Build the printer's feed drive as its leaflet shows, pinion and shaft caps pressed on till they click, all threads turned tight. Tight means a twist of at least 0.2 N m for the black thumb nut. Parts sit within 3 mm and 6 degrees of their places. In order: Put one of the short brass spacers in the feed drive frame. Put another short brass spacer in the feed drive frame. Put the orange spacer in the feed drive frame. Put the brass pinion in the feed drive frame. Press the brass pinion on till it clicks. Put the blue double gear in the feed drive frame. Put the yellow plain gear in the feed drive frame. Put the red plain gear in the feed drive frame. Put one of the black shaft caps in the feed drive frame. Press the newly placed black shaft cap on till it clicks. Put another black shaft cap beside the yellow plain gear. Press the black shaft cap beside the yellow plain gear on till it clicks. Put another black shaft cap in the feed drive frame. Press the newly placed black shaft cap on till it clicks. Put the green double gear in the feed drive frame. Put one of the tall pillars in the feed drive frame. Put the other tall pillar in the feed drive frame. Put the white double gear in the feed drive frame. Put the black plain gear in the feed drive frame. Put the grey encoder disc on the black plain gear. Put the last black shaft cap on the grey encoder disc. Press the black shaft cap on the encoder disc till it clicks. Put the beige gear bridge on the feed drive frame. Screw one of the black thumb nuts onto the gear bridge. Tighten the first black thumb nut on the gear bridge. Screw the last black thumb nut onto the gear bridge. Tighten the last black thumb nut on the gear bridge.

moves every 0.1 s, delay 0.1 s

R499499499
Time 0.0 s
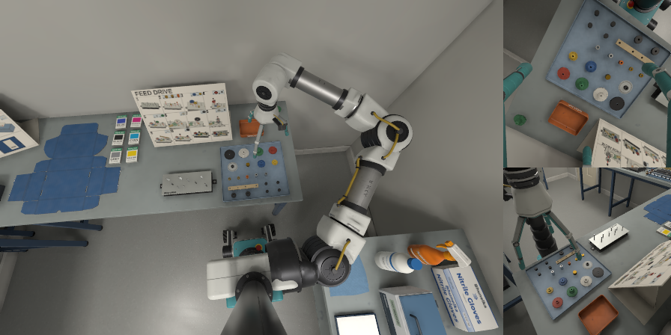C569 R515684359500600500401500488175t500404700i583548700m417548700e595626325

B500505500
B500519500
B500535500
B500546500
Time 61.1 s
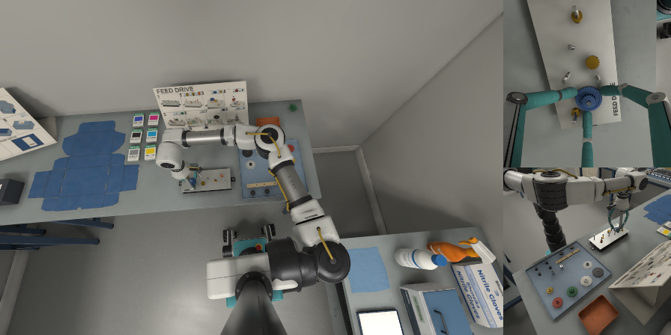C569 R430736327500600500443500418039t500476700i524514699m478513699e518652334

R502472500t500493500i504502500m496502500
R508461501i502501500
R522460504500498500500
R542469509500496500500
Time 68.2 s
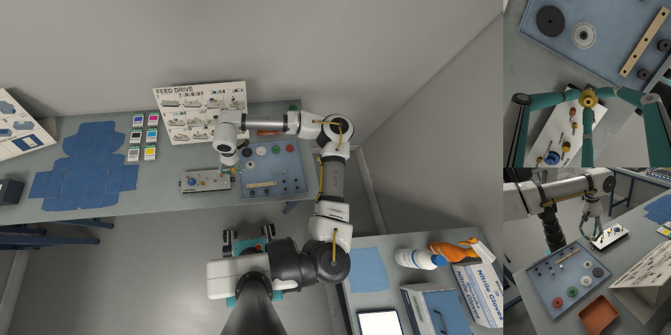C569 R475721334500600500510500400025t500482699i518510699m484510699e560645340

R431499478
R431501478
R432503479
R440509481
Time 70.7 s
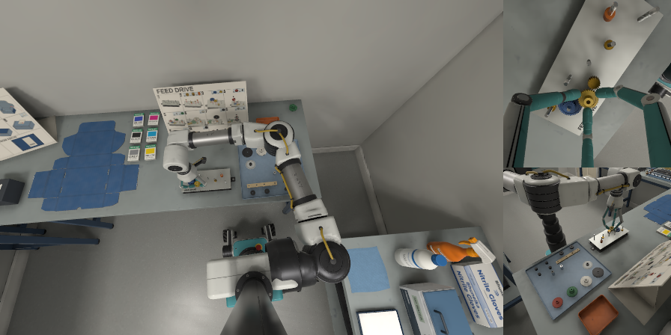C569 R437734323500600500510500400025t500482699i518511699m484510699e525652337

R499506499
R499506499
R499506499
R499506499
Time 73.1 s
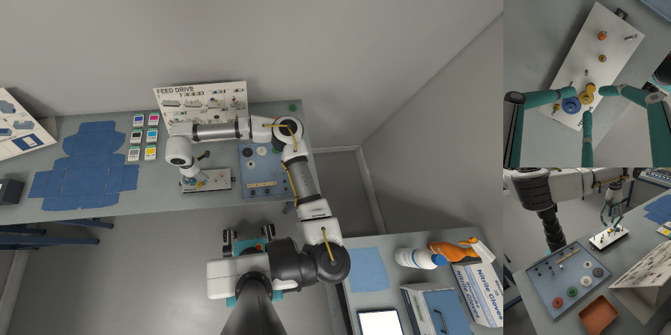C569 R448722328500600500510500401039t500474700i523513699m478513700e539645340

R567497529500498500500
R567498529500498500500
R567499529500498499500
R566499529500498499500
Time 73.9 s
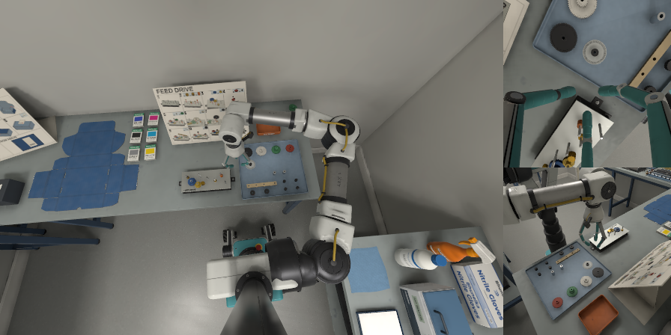C569 R490721347499600500515500401039t500474700i523513699m478513700e581646336

R566499529500498499500e556501477
R566499529500498499500e551500476
R566499529500498499500e549501474
R566499529500498500500e544502474
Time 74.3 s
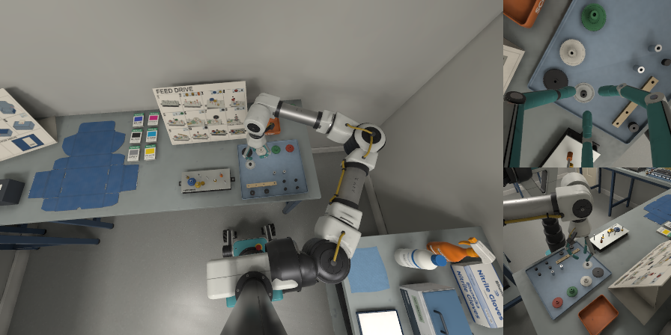C569 R512721357500600500517500401039t500474700i523513699m478513700e598647328

R566500529500498500500
R566502529500498500500
R565507528
R562514527500498499500
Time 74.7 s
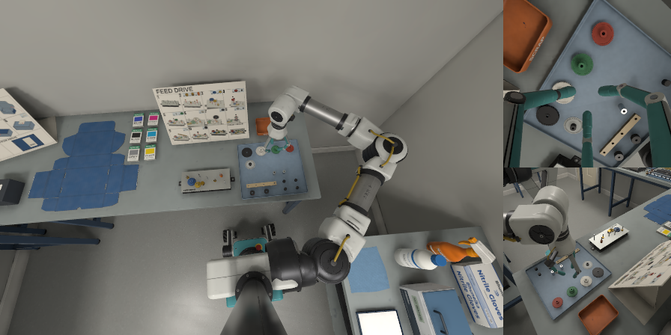C569 R533722367499600500519500402039t500474700i523513699m478513700e611648320

R552525522
R540532517
R524532510
R512527505
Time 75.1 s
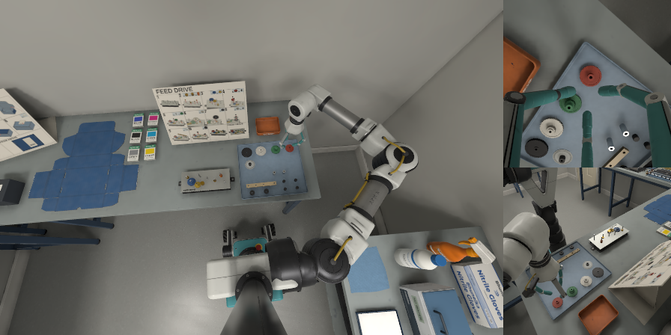C569 R550730375500600499521499402039t500474700i523513699m478513700e616652315

R504516502
R501508500
hold
hold
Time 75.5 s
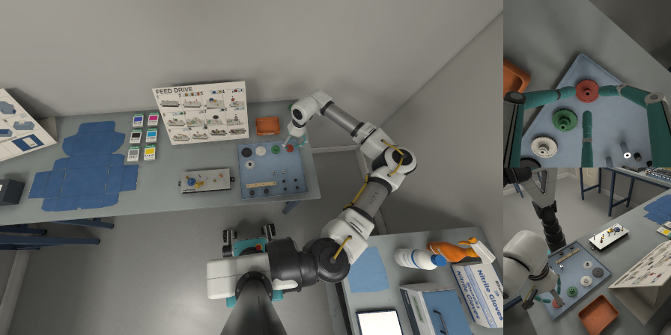C569 R552736376500600499521499402039t500474700i523513699m478513700e616654315

hold
R499503498501500500500t500503500i498499500m502498500
R499507498t500506500i496498500m504497500
R500512498i496498500
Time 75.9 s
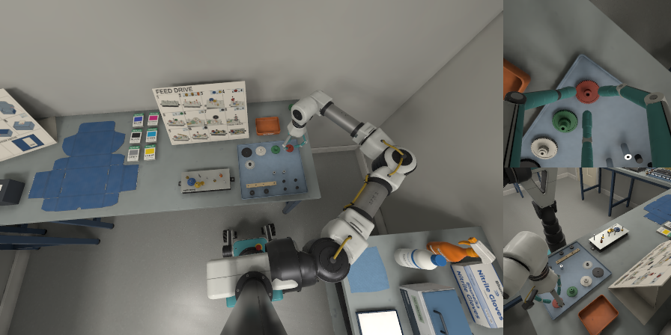C569 R552737376500600500521500402034t500477700i521512699m480511699e617655315

R500514499t500505500i496498500m504498500
R500513499t500503499m503499499
R499511499t500507498i492496498m508496498
Rt500501500i499500500m501499500
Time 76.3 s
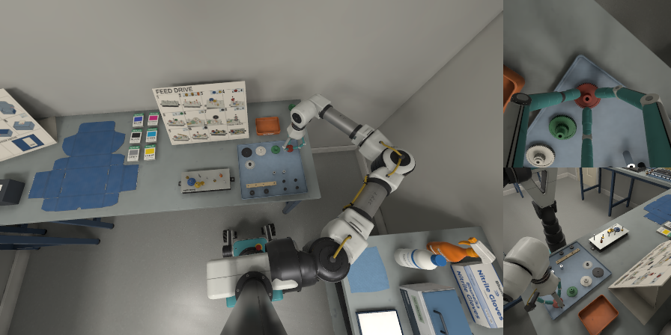C569 R552741376500600500521500402021t500483699i516509699m485509699e616656315

Rt500504499i495497499m505497499
Rt500497501i503501501m497502501
Rt500496501i503501501
Rt500496501m496503501
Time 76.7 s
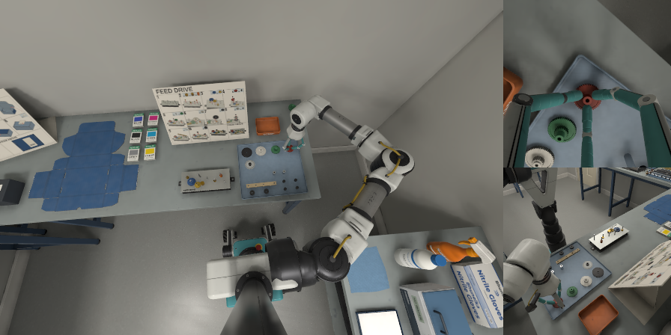C569 R552742376500600500521500402019t500484699i514508699m486508699e616657315

Rt500497501i503502502m497502502
Rt500504501i497499501m502498501
Rt500504500
Rt500506500i495497500m504497500
Rt500506500i495497500m505497500
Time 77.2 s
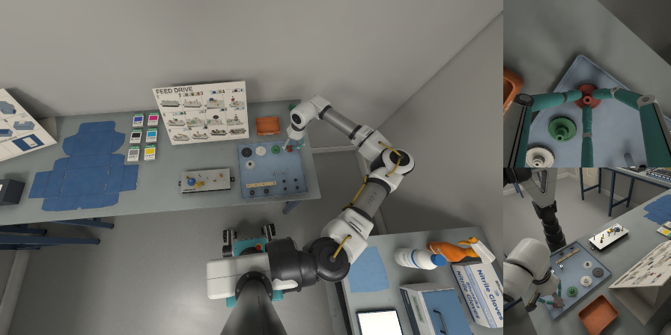C569 R552742376500600500521500402016t500486700i513508700m487507700e616657315

Rt500505500i496497500
Rt500501500i500499500m505497500
Rt500504498i495497498m505497498
Rt500509496i489494495m510494495
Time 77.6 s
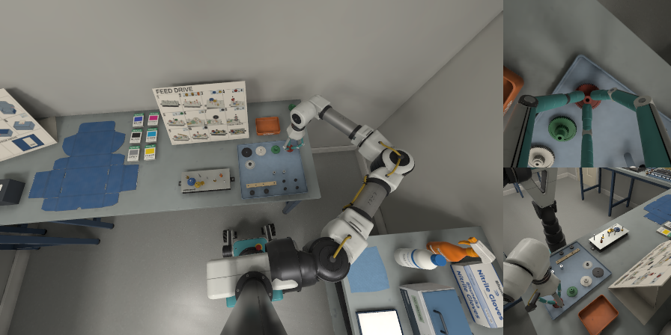C569 R552742376500600500521500402011t500489700i511506700m490506700e616657315

Rt500513495i484492493m513493494
Rt500512496i485492494
R499496499i486492495m513492495
R499487499e500493500
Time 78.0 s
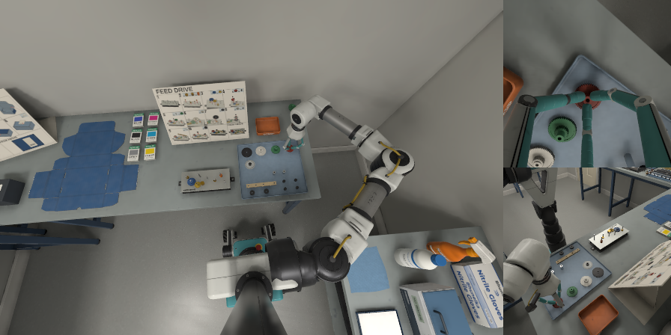C569 R552742376500600500521500402009t500490699i510506699m490506699e616657315

R497474498
R493459497
R483451493
R469449489
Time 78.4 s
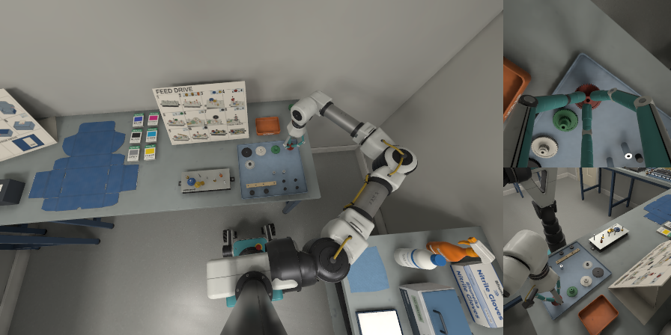C569 R550732375500600500521501402009t500491699i510506699m490505699e616652315

R454457484t500510496i486491494m514493494
R443468480
R436480478e469491524
R433489477e465492525
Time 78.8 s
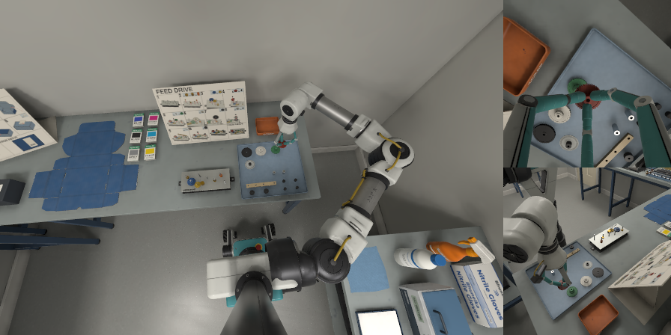C569 R534720370500600501521501402009t500491699i510506699m490506699e609648321

R432495476
R431497476
R431499475
R431499476
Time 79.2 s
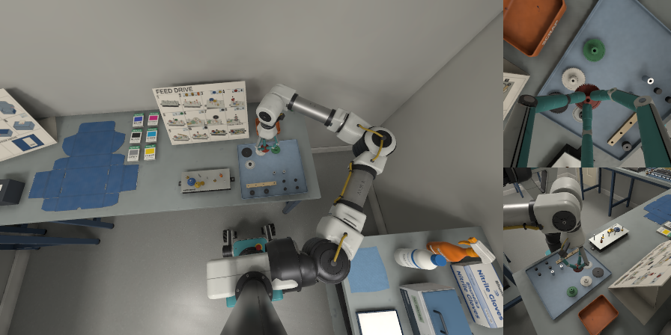C569 R512719363500600500521500402009t500491699i510506699m490506699e595646330

R431499476
R431499476
R431499475e444498517
R431499476e443496514
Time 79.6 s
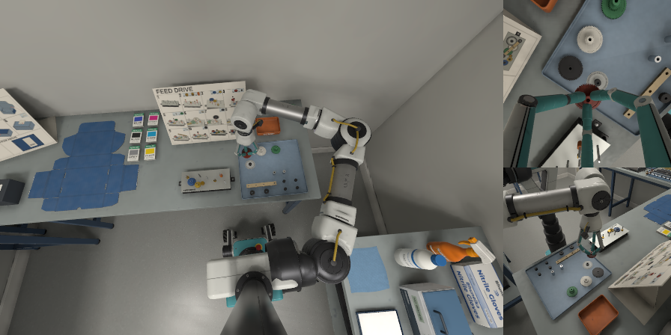C569 R490719355500600500521500402009t500491699i510506699m490506699e577646337

R432499476500500501500
R432499476
R431499476
R431499476
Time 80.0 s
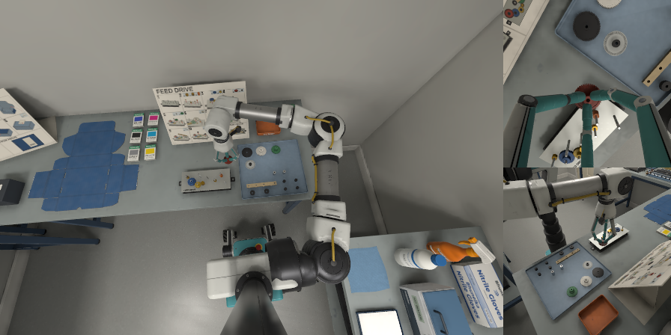C569 R468719348500600500521500402009t500491699i510506699m490506699e557645340

R431499476t500509498i485492494m514494495
R431499476
R431500476
R432501476
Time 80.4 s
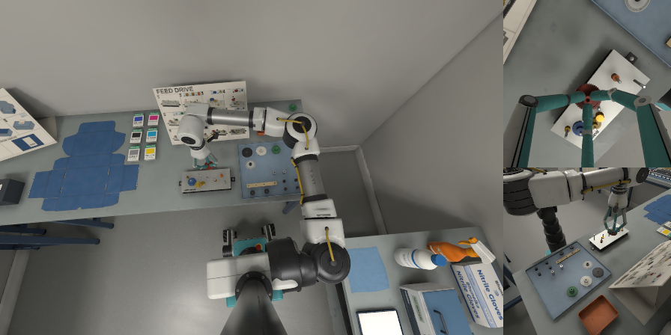C569 R446719340500600500521500402009t500490700i510506699m491506699e535645339

R436504477
R442507479
R455512483
R471515489
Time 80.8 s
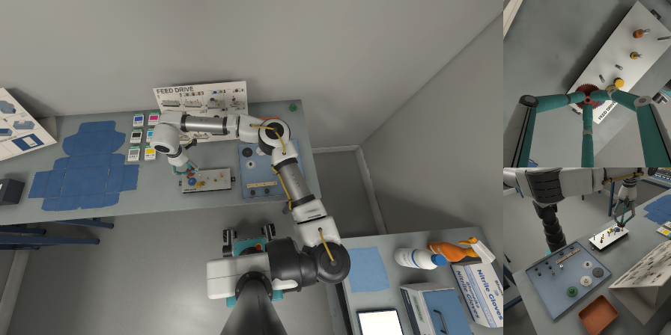C569 R428722334500600500521500402009t500490700i510506699m491506699e517647334

R486514494
R495509498t500510496m513492494
hold
hold
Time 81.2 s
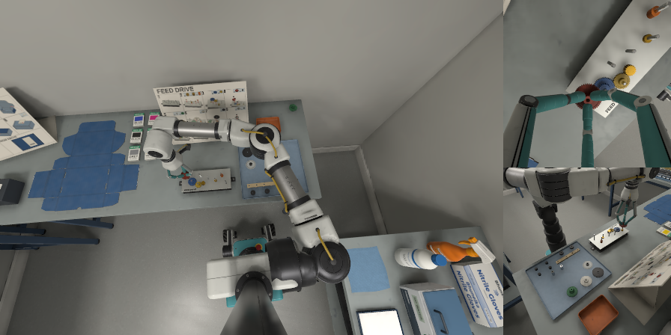C569 R424725333500600500521500402009t500491699i510506699m490506699e514649332

hold
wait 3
R501499499
hold
hold
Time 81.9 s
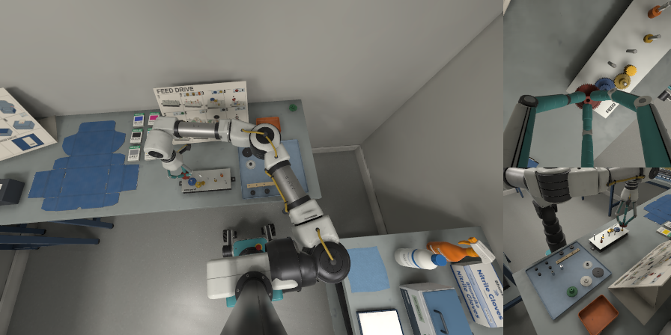C569 R424725333500600500521500402009t500491699i510506699m490506699e514649333

hold
hold
R500500499500500499500
R499502499
R499504499
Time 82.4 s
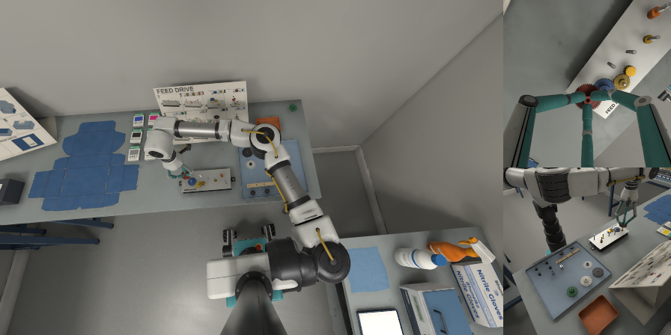C569 R424726333500600500521500402009t500491699i510506699m490506699e513649332

R499506499
R499506500
R499506499
R499506499
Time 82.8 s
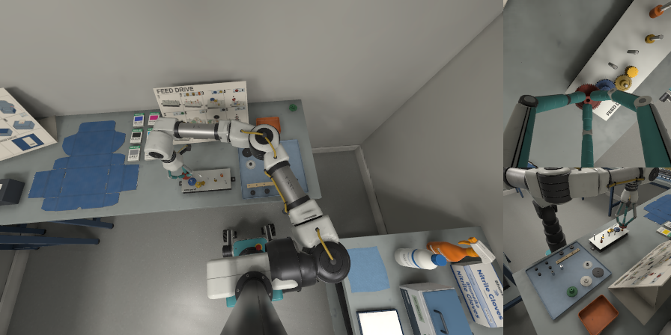C569 R424728333500600500521500402009t500491699i510506699m490506699e513650332

R500506499
R500506499
R500506499
R500506499
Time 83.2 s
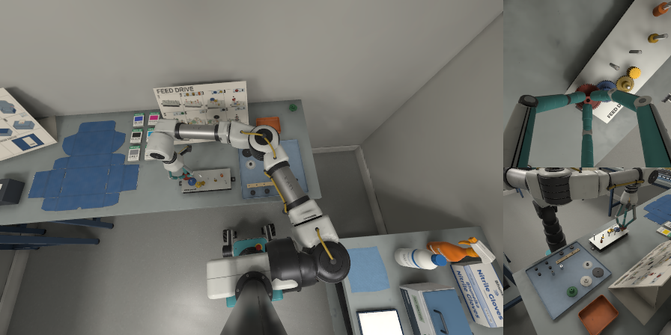C569 R424730333500600500521500402009t500491699i510506699m490506699e513651332

R500506499
R500506499
R500506499t501509497i484491493m514493495
R500506499
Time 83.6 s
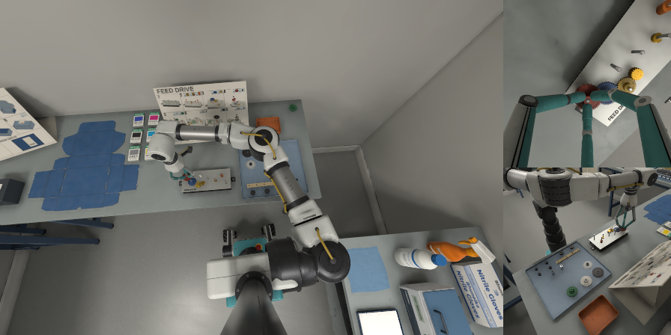C569 R424732333500600500521500402009t500491699i510506699m490506699e513652332

R500506499
R499505499
R500499499
hold
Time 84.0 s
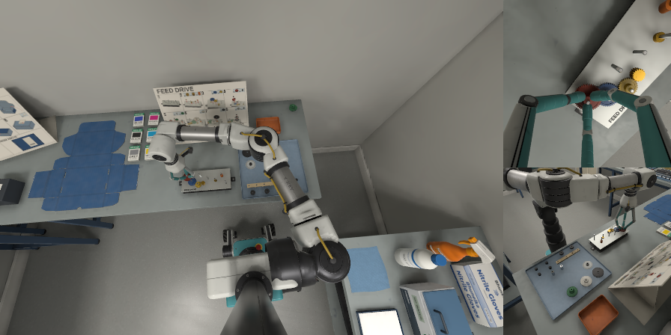C569 R424733333500600500521500402009t500490699i510506699m490506699e513653333

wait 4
R499499499t501508497i486492494m513494495
R499498499t500504499i494496498m506497498
R499497499t500499500i501500500m499500500
R500495499i501501500
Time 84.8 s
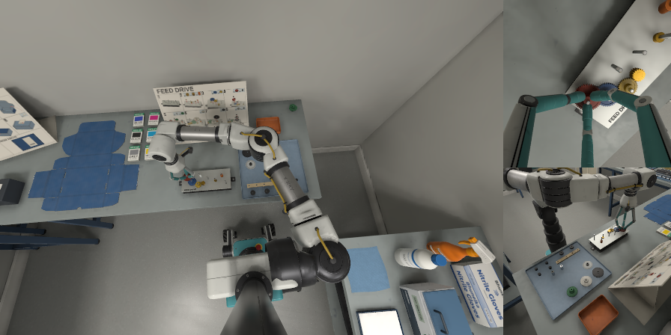C569 R424733333500600500521500402010t500490699i510507699m490506699e513653332

R500488499t500498500i501501500m499501500
R502480499t500498500i501501500m498501500
R512472498500501500500t500496500i503502500m497502500
R526469498t500493500i505503500m495503500
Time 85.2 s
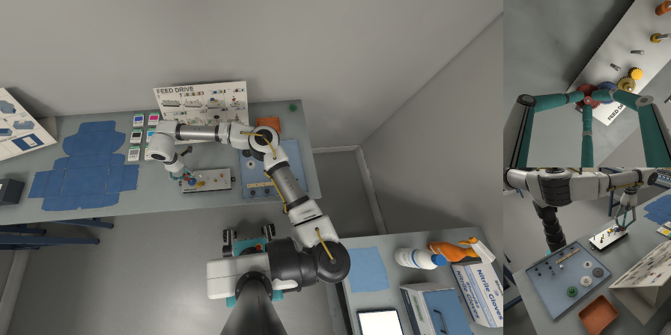C569 R425729333500600500521500402015t500487699i512508699m488508700e514650333

R545474498500504500500i504502500m496502500
R559482498500506500500i503501500
R569490497500508500500t500499500
R573495497500509500500
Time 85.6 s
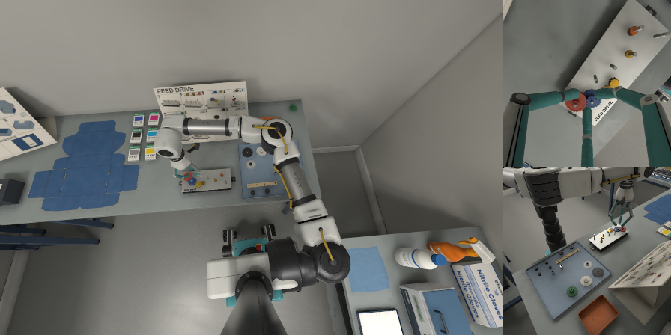C569 R439722333500600501516501401026t500481699i517510700m483510700e531646338

R574498496499510499500
R574499497499510499500
R573499496499511499500
R573499497500511499500
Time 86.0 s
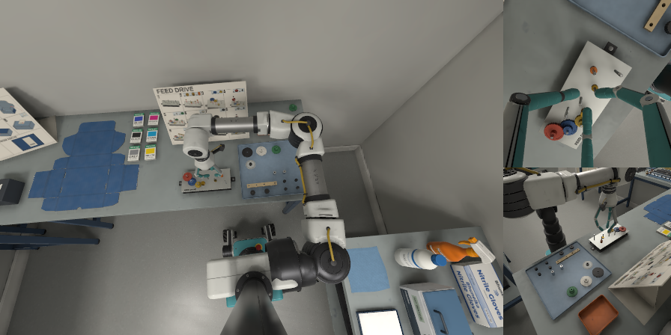C569 R463721332499600500505500400026t500481699i517510700m483510700e554645340

R573499496500512499500
R573499496499512499500
R573499496499512499500
R573499497499512499500
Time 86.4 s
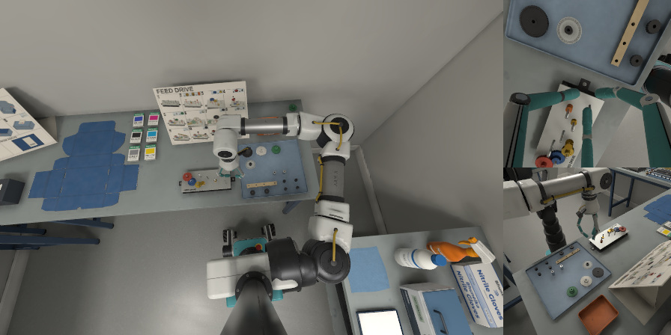C569 R487721331499600501492500400026t500481699i517510700m483510700e578645337

R572499497500512499500e574499470
R572499496500511499500
R572499496500511499500
R572502496499510499500
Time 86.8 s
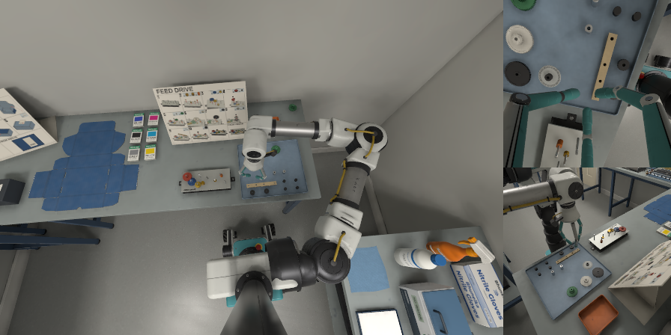C569 R510721331499600501479500402026t500481699i517510700m483510700e602646326

R571508497499510499500
R568515497500508499500
R557525497500507499500
R544532497
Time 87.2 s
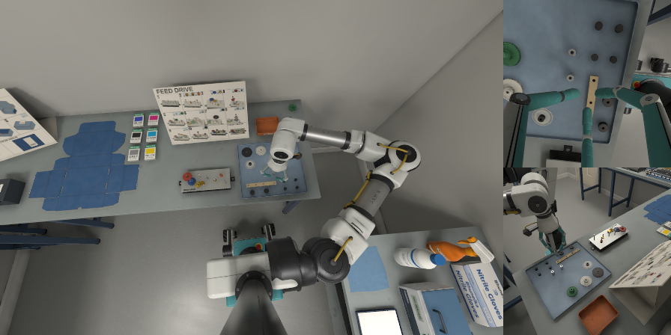C569 R533725331500600500468500405026t500481699i517510700m483510700e622650310

R527533498
R513527499
R504517499
Re503501497
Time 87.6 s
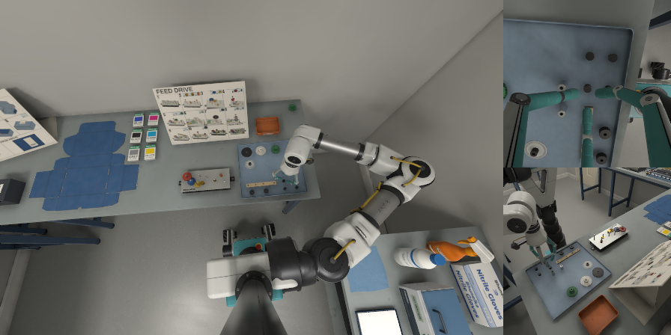C569 R542735330500600500466500406026t500481699i517510700m483510700e626654305

hold
R499499499
hold
hold
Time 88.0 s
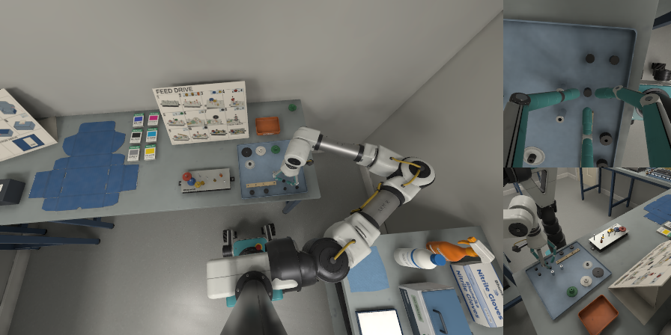C569 R542736330500600500466500406026t500481699i517510700m483510700e626653305

hold
hold
R498498499
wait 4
R499504499
R499509498
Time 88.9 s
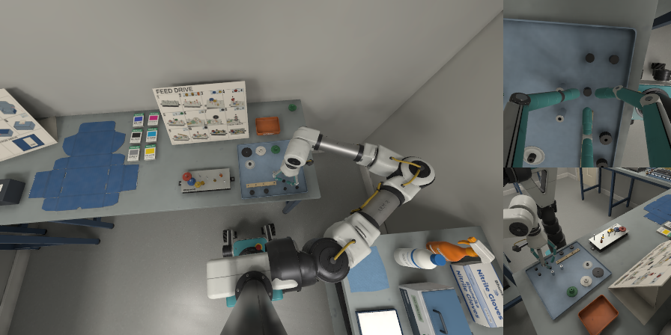C569 R542736330500600500466500406026t500481699i517510700m483510700e626653305

R499515498
R499517498
R499516499
R499513499
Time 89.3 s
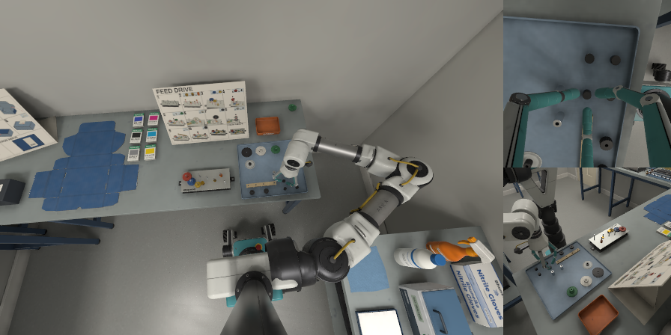C569 R542741330500600500466500406026t500481699i517510700m483510700e626655305

hold
hold
R499500499
hold
